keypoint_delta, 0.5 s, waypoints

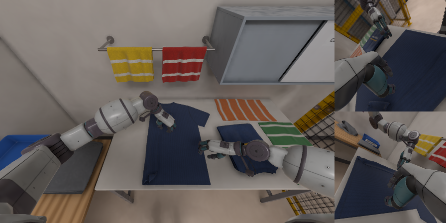R 219 655 297, -27 95 14, -85 -30 43, 32, tips 21 32 153, 30 84 154, 6 84 154. L -15 641 463, -11 98 17, -96 -15 23, 28, tips 21 -34 153, 30 -82 155, 6 -82 155. Base. Head 0 46. Camera 764, 0 72 69, 100 0 0

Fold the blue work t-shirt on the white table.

R587529661534495542522505516t500500500i500500500m500500500 L548519346526512476524498444t500500500i500500500m500500501 B500500500
